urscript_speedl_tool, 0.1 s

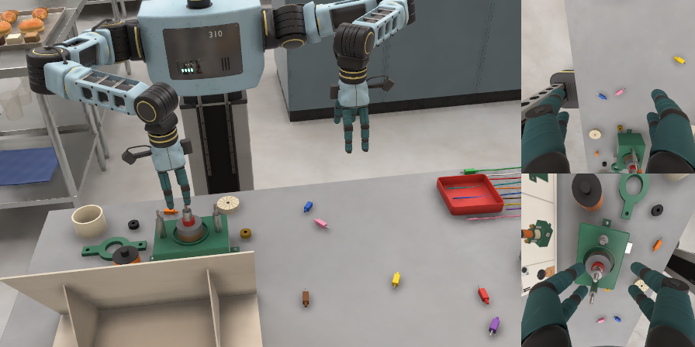R -232 704 960, 1 100 2, -30 -2 95, 60, tips 18 -38 131, 19 38 131, -19 38 131, -19 -38 131. L 169 649 1085, 0 100 0, 8 0 -100, 112, tips 19 66 131, 19 -66 131, -19 -66 131, -19 66 131. Base. Camera 885, -3 57 82, 100 6 0

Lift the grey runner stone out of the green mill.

speedl(in_tool([-0.006, -0.012, 0.122, -0.08, 0.03, 0.08]), a=5) # right
rq_move(118) # right
set_thumb([0.000, 0.000, 0.000]) # right
set_index([0.000, 0.000, 0.000]) # right
set_middle([0.000, 0.000, 0.000]) # right
set_ring([0.000, 0.000, 0.000]) # right
speedl(in_tool([0.000, 0.000, 0.000, 0.00, 0.00, 0.00]), a=5) # left
rq_move(0) # left
set_thumb([0.000, 0.000, 0.000]) # left
set_index([0.000, 0.000, 0.000]) # left
set_middle([0.000, 0.000, 0.000]) # left
set_ring([0.000, 0.000, 0.000]) # left
set_base([0.000, 0.000, 0.00])
